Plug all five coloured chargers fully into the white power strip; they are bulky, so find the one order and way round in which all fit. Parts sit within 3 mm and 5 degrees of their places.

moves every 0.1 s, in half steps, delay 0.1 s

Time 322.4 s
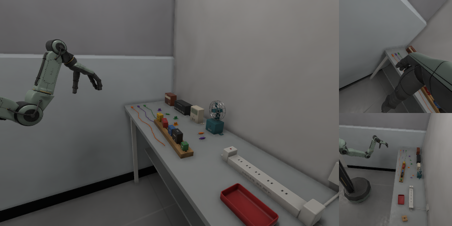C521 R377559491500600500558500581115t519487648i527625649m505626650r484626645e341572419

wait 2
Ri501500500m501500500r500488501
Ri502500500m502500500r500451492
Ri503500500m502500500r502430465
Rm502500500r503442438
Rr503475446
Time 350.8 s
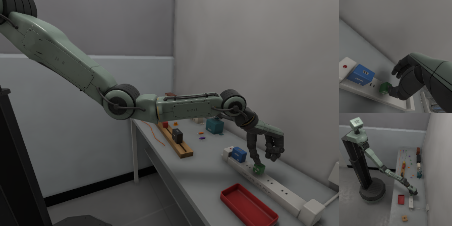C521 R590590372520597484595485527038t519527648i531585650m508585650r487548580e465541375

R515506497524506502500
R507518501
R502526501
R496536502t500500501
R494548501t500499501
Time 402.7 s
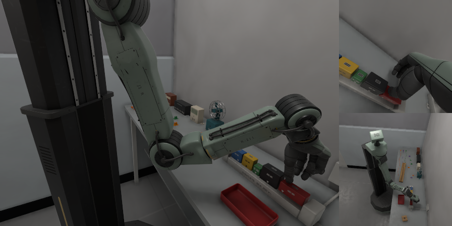C521 R604592352502600493592501540039t519527648i531585650m508586649r487548580e502573356

R496548502t502499501
R494546501
Rt505497502
Rt506495502
Rt507494502
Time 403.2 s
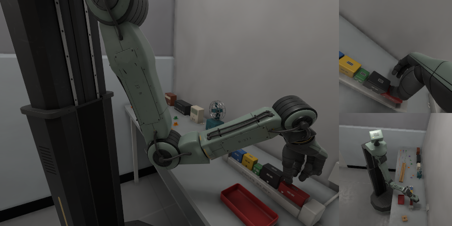C521 R603593352502600492592502539036t516531647i531585650m508586649r487548580e502573356

R498542499t507493503
R501532498t508493503
R501518498t508492503
R502506497t508492503
R501494498
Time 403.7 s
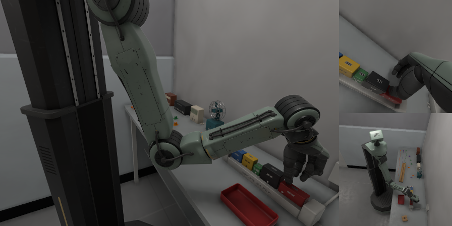C521 R604593352501600492592502540037t518529648i531585650m508586649r487548580e503573356

R497494500
Rt499500499
Rt496504498
Rt495504498
hold
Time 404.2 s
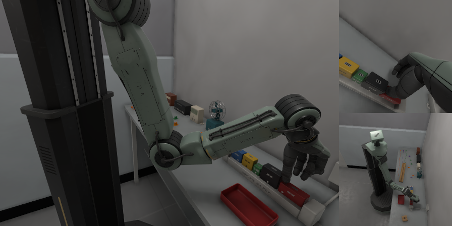C521 R604592352502600493592501540042t523524650i531585650m508586649r487548580e502573356

Rt498500500i500501500m500501500
R500492500t499496500i500505500m500505500
R500482500t500495500i500505500
R500468500t500496500
R498454499
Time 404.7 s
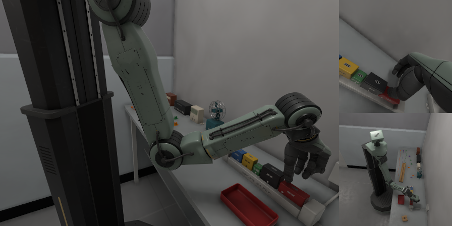C521 R604590352503600493592500540047t519523649i531589650m508590649r487548580e503573356

R486448502
R465450503
R453466504
R452486505
R462498503
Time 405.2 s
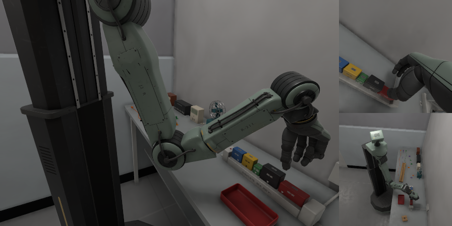C521 R598578352503600493592500540050t519522649i531590650m508591649r487548580e503572355

R476502501
R489502501
hold
hold
R500500500
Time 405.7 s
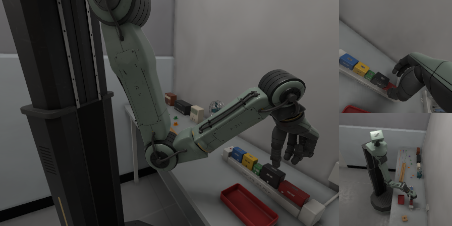C521 R592578353503600493592500540050t520522649i531590650m508591649r487548580e499574356

hold
hold
hold
hold
hold
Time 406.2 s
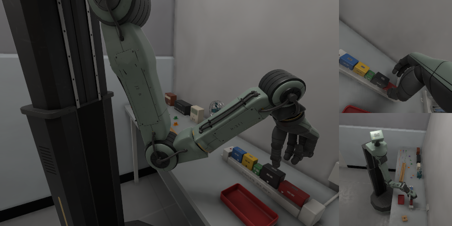C521 R592578353502600493592500540050t520522649i531590650m508591649r487548580e499574356

hold
